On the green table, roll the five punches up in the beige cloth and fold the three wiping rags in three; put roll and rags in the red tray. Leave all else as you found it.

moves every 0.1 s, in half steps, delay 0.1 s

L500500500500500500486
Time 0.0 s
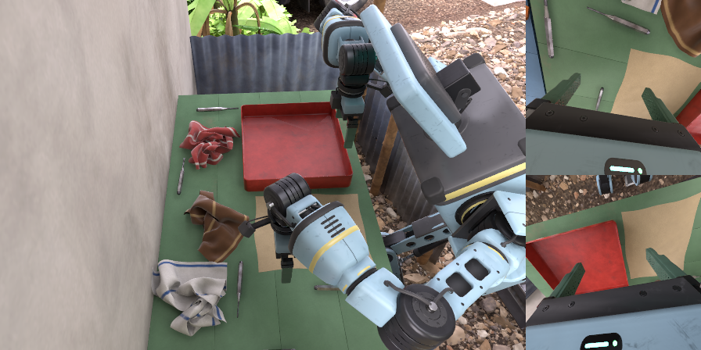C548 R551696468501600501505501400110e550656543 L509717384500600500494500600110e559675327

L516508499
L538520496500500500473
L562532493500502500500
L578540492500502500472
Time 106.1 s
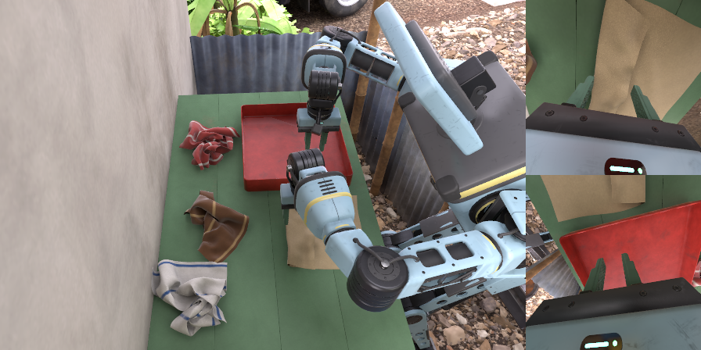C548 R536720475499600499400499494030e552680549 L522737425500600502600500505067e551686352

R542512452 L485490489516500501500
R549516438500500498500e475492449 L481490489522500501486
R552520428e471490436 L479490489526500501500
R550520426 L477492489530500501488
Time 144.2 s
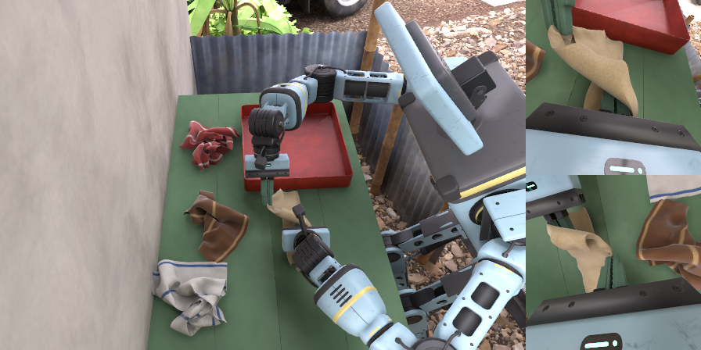C548 R501727432502590456400500494002e540693520 L522739423495559580600500506001e574709319

R508484500 L502500498504500500500
R504490500
L500500500
hold
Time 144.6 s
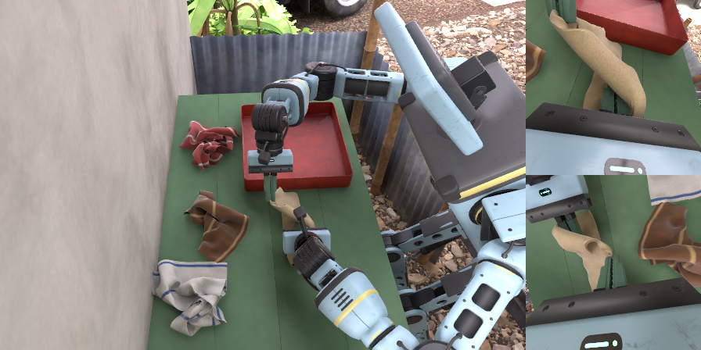C548 R503725432502590456400500494002e540692520 L522739422495557582600500506001e575710319

hold
hold
hold
R494508500
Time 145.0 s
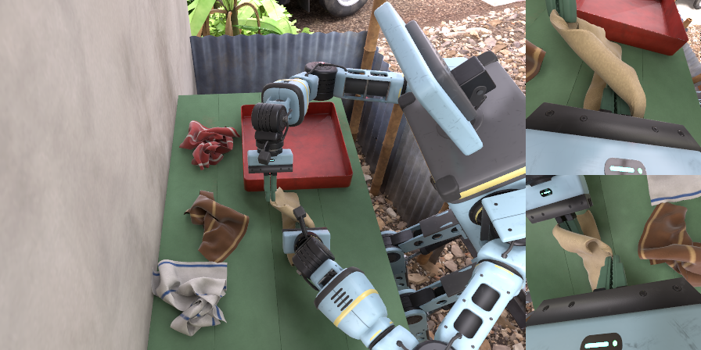C548 R503725432502590456400500494002e540692520 L522739422495557582600500506001e575710319

R488516499 L502500500
R486524499 L502500500502500498500
R486528499 L502502498
R486530499 L502502498502500500500
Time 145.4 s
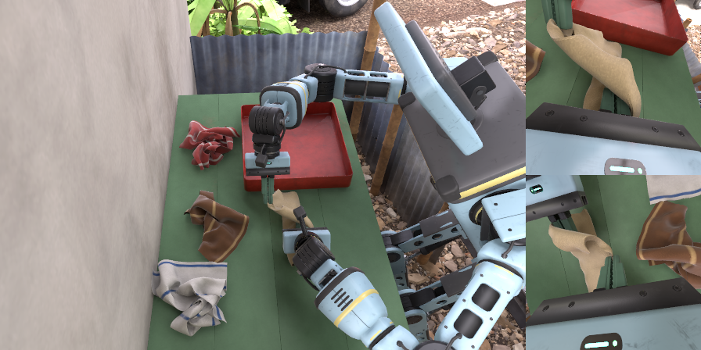C548 R500729432503590456400500494002e540694519 L522739422495557582600500506001e575710319

R488528501
R492530502 L504500500502502500500
R496530500
R496530500e500508500 L502500498502500500500
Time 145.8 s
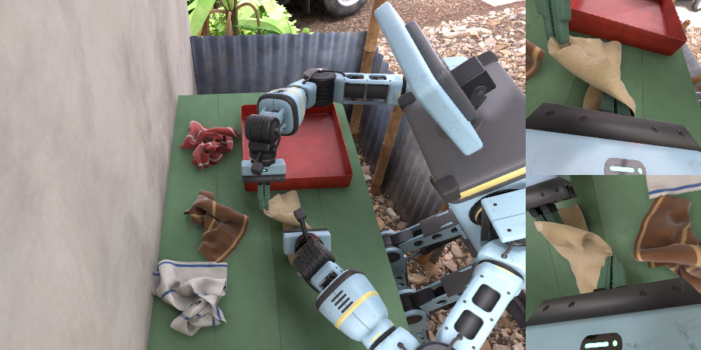C548 R498735432503590456400500494002e540697519 L522739422495556583600500505001e576711319

R496528500
R498524502 L502500500502500500500
R500520502 L502500500
R498512500 L500500498502500498500
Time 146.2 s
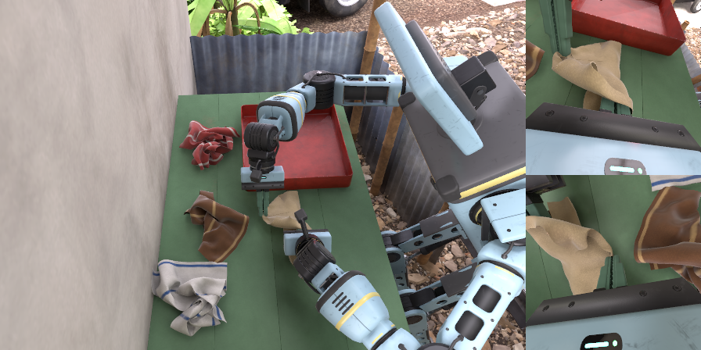C548 R498741432503590456400500494002e540699519 L522740422495555583600500506001e576711318

R498504500
R500500500 L502500500
hold
hold
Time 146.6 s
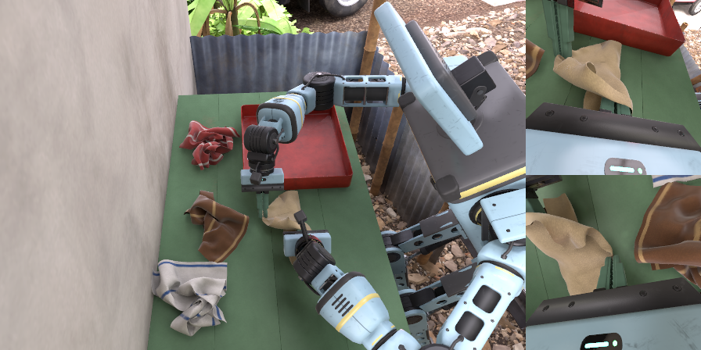C548 R498742432503590456400500494002e540700519 L523740422495554584600500506001e576711318

hold
hold
hold
hold
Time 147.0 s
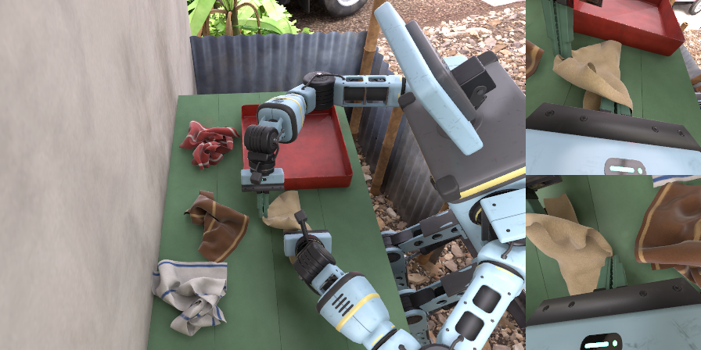C548 R498742432503590456400500494002e540700519 L523740422495554584600500506001e576711318

hold
hold
hold
hold
hold
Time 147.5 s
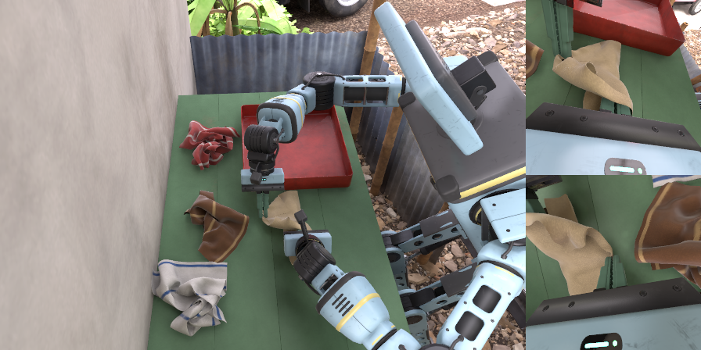C548 R498742432503590456400500494002e540700519 L523740422495554584600500506001e576711318

hold
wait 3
L500500500500500500510
L500498500500500500506
L500498500500500500504
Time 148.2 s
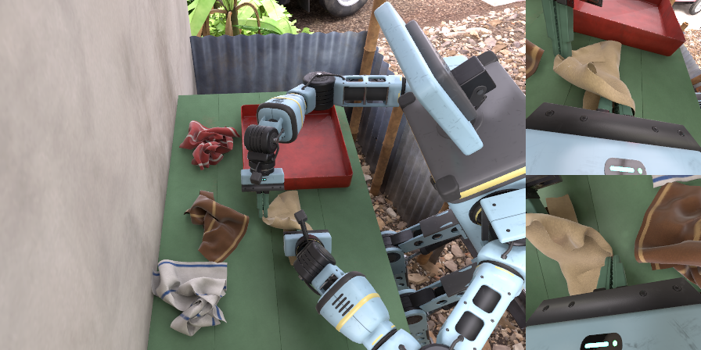C548 R498742432503590456400500494002e540700519 L522740422495554584600500506011e576711318

L502498500500500500497
L500498498
L500498494500500500503
R498502498 L501496488
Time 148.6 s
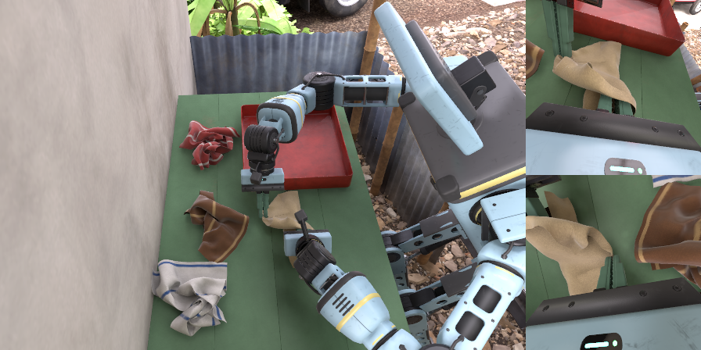C548 R498742432502590456400500494002e540700519 L522739421495555584600500506007e577711318

R498504496 L501496482
R500508492 L499496474
R500508492 L498494468498502500500
R500508492 L498492464
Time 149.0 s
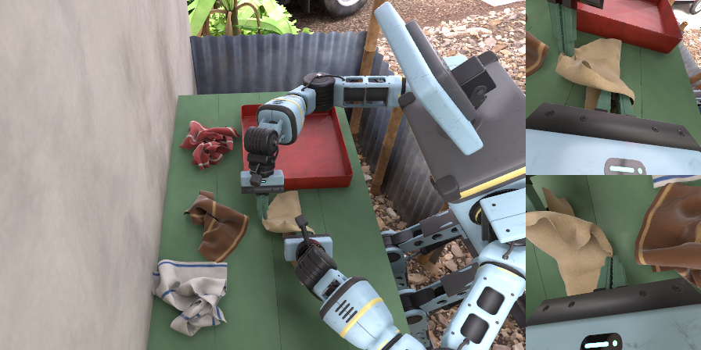C548 R498743430502590456400500494002e540700518 L522738416495555583600500505009e579710316

R500506494 L498492462496500500500
R500506494 L498492456e517480483
R500504494 L496490452494500500500e519478481
R500504494 L497490446492500500500
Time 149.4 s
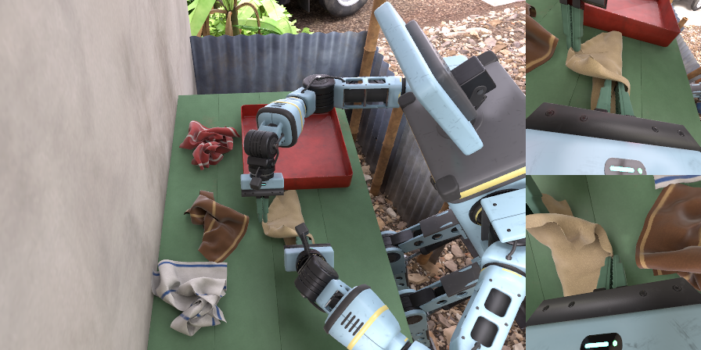C548 R498744429502590456400500494002e540701516 L522736406495558582600500506009e583707312

R498504496 L497490444492500500500
R498504496 L495488446492500500500
R500504496 L494488452492500500500
L496492460492500500500
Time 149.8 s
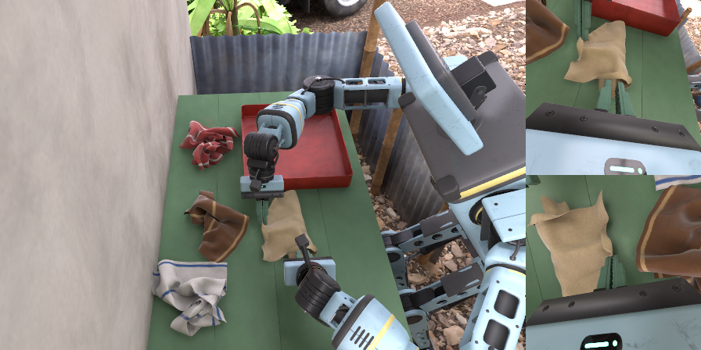C548 R498745428502590456400500494002e540701516 L521734395496562578600500506009e587704309

R500502498 L497496474
L500498490
L500500498
hold
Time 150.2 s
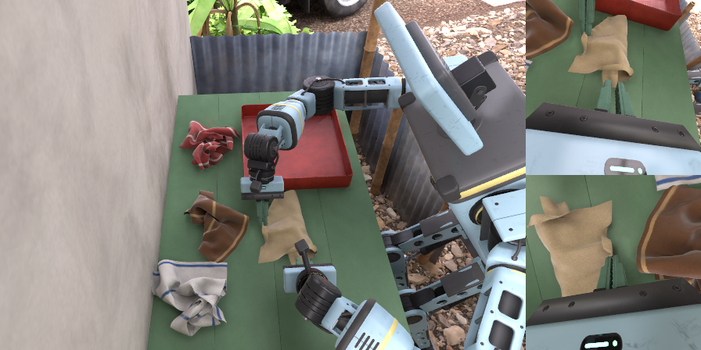C548 R498745428502590456400500494002e540701515 L521733391496564577600500506009e589704308

L500500500500500500511
L500496508498500500500
L499486522494500500526
L498478534490500500500
L498474540486500499515
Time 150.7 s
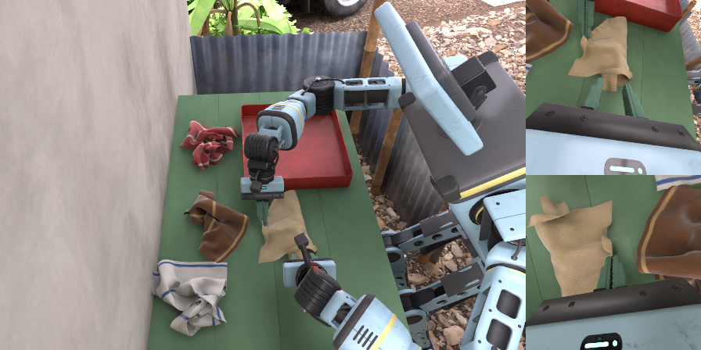C548 R498745428502590456400500494002e540701515 L521730395496567574600500506036e585702310

L498478544486500499500e461474524
L498484548486500499512
L499492554486500499500
L499502562488500499510
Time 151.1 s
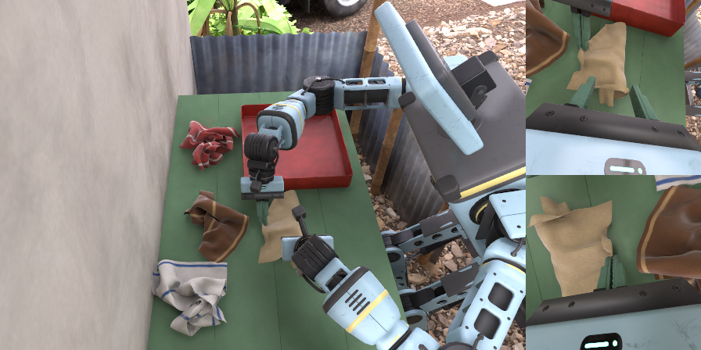C548 R498745428502590456400500494002e540701515 L520727406496575566600500506062e576698316

L497510568488500499500
L494514572486500499504
L495516564488500499500e456488548
R500502500 L498518550492500500500e468490536
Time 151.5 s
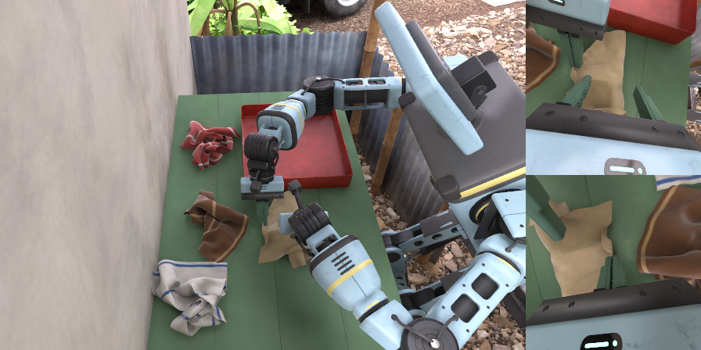C548 R498746428502590456400500494002e540701515 L519729421497581559600500505076e565696326

L498520532
L499520518
R502500500 L500524508
L500526506
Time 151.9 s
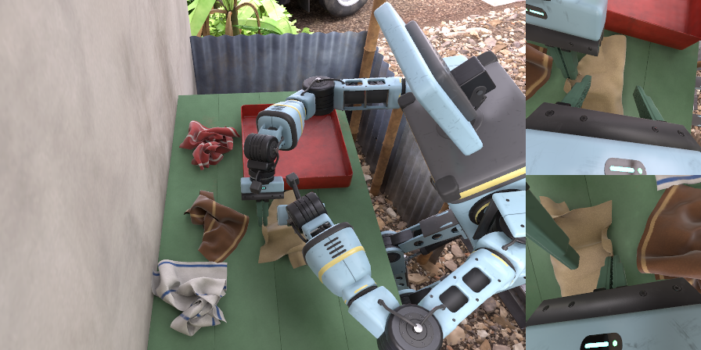C548 R498746428502590456400500494002e540702515 L519734426497582558600500506076e562697330

R504502500 L500528506
R504502500 L500530504
R504502500 L500530502
R504502500 L500528504500500500497
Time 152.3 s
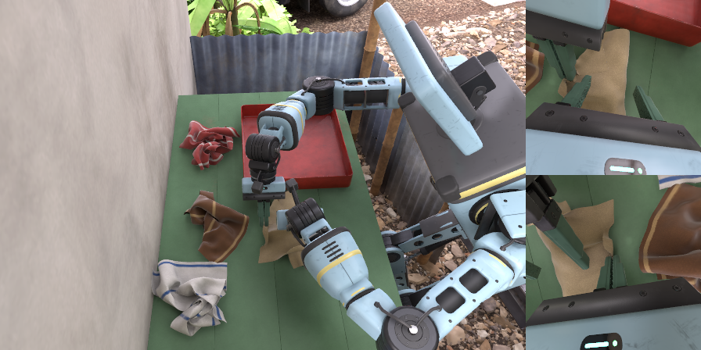C548 R499746428502590456400500494002e540702516 L519741427497582558600500506076e562701330

R504502500 L500524504500500500497
L500520502
R502500500 L500514500
hold
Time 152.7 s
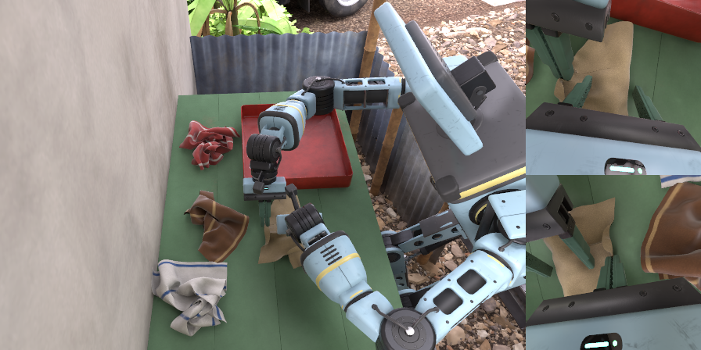C548 R500746428502590456400500494002e540702516 L519745427497582558600500506073e562703331

hold
hold
L500500500500500500497
R498500500
L498500500500500500495
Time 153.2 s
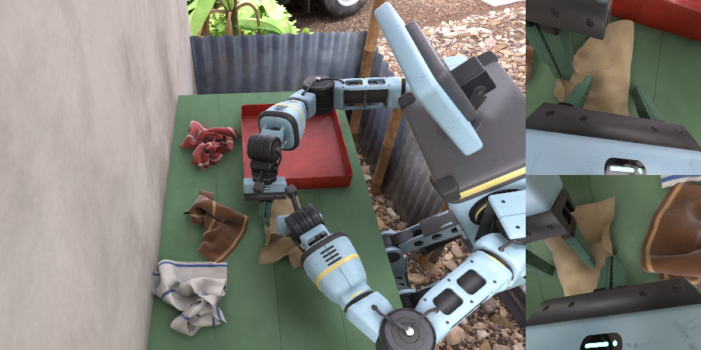C548 R500746428502590456400500494002e540702516 L519745427497582558600500506070e562703331

R496500500
L498500502500500500496
R496498500 L496500502
R496498500 L496502500500500500495
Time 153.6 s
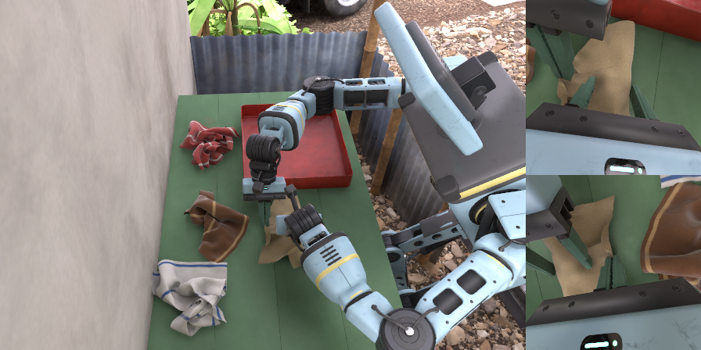C548 R499746428503590456400500494002e540702516 L518745427496582558600500506061e562703331

R496500500
R496500500 L498500500500500498496
R496500500 L496500500
R496500500 L496502500500500500494
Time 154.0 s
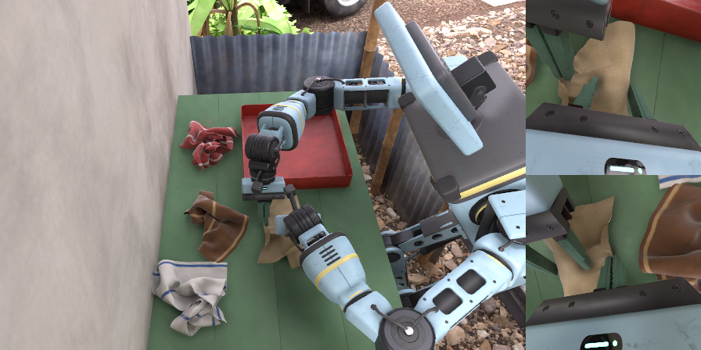C548 R499746428503590456400500494002e540702516 L517745427497582558600500506054e562703332

R496500500 L496502500
R494500500 L498504500498500500495
L498502500
hold
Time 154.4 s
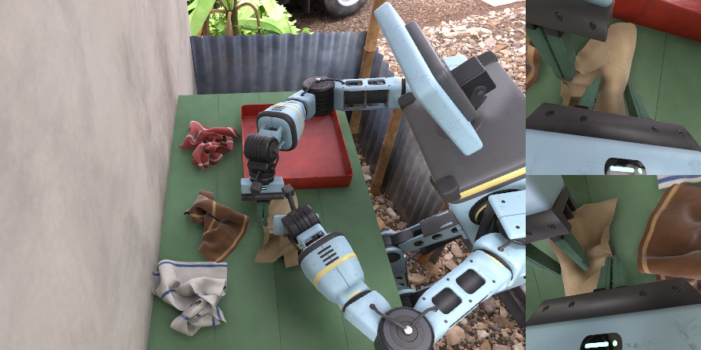C548 R498746428503590456400500494002e540702515 L516745427496582557600501506044e562703332

R496500500 L500502500
hold
hold
hold
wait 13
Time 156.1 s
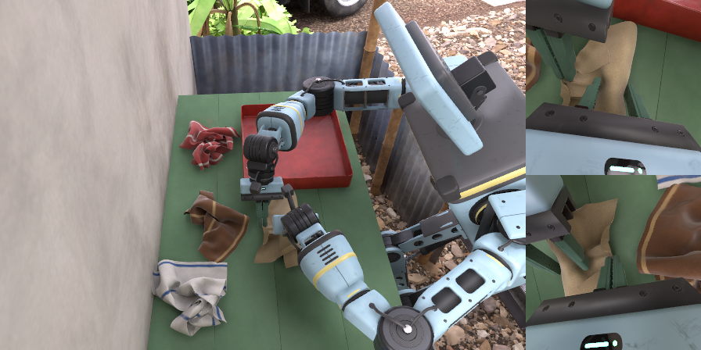C548 R498746428503590456400500494002e540702515 L516745427496582557600501506044e562703332

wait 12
L498502500500500498495e500494500
L496502500
L498504500500500498495
hold
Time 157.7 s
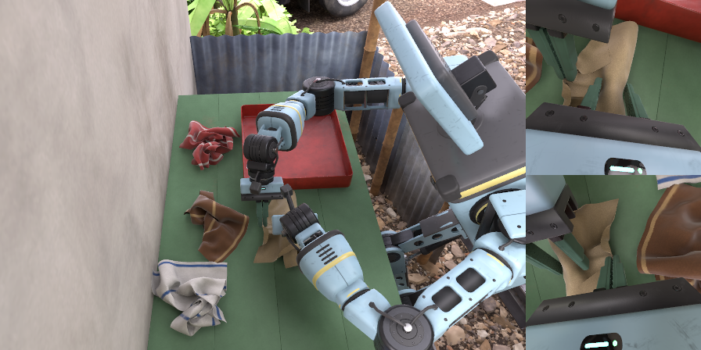C548 R498746428503590456400500494002e540702515 L515745427496582557600500506039e561702332

L502504500500502500495
hold
hold
hold
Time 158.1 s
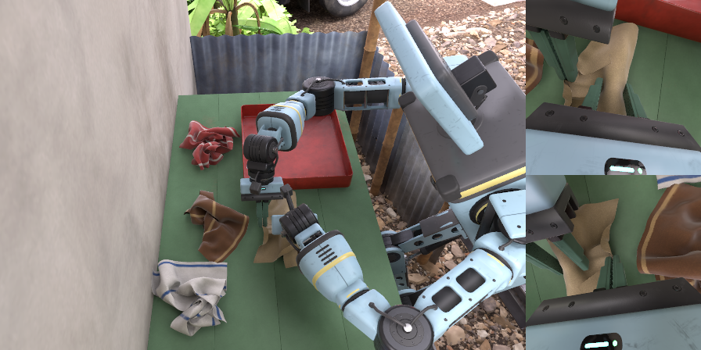C548 R498746428503590456400500494002e540702515 L515745427496581558600501505038e561702332

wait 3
R496498500500502502510
R496498500500502502508
R500500500500500500506 L500504500498500498505
R500500500
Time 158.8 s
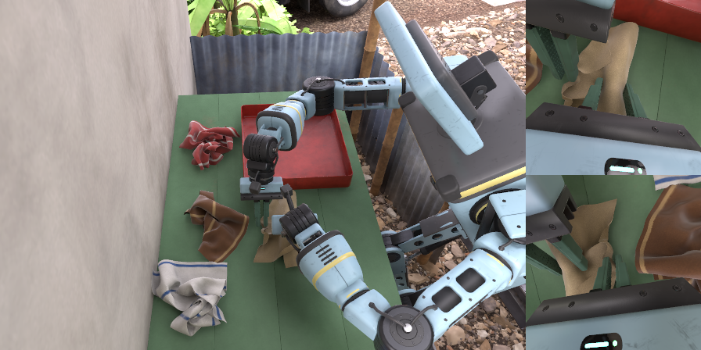C548 R497746428502590456400500494017e540701515 L515745427496582558600501505037e561702332

hold
hold
R498498500500500500503
R496488504
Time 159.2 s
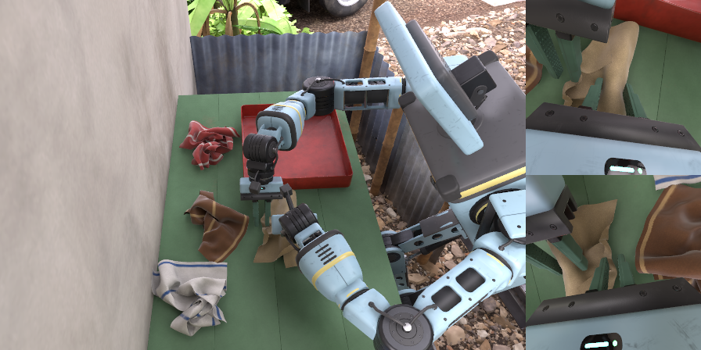C548 R497746428502590456400500494021e540701515 L515745427497582557600500505037e561702332

R494478508
R489466513
R487458517500500500503
R487456517
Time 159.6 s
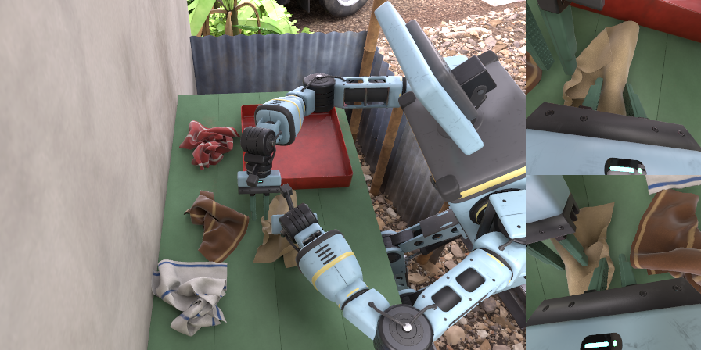C548 R495739430502590456400500494024e539698516 L515745427497582557600500505037e561702332

R489466513
R494480508
hold
hold
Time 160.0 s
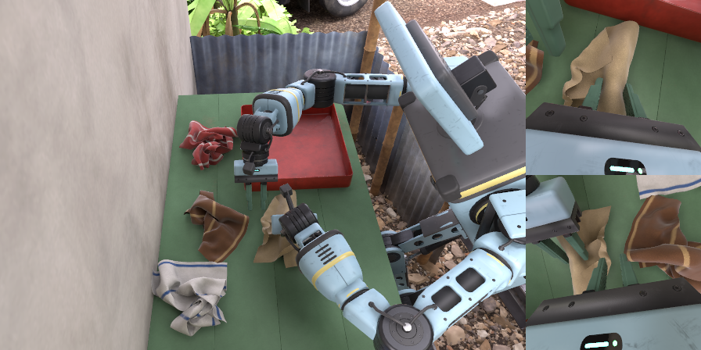C548 R494734432502590456400500494024e539695516 L515745427497582557600500505037e561702332

hold
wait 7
R497484512504500500500 L500502500
R499466526508500500500 L500500500
R498454536510500500500 L500496500
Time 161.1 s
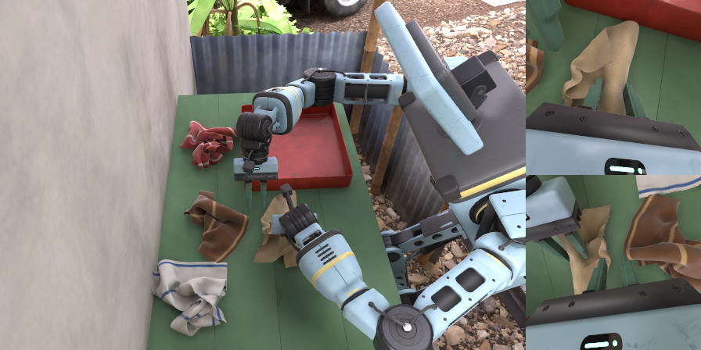C548 R493730435502591459400500495024e539693517 L516744427497582557600500505037e561702332

R498450540512500501500 L500494500
R498450546514500501500 L500494500500500500505
R497456552514500501500 L498490500500500500505
R497464562514500501500 L498486500500498500505
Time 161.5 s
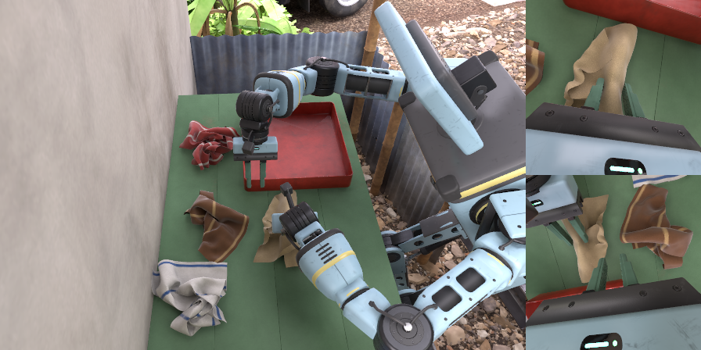C548 R493720445501595468400499495024e540685520 L516743427497582557600500505031e561701332

R499468568514500501500 L500482500500498500505
R498472580512500501500 L502476500500500500505
R500474590512500499500 L504470500500500500505
R499476596512500499500 L504468502500500500505
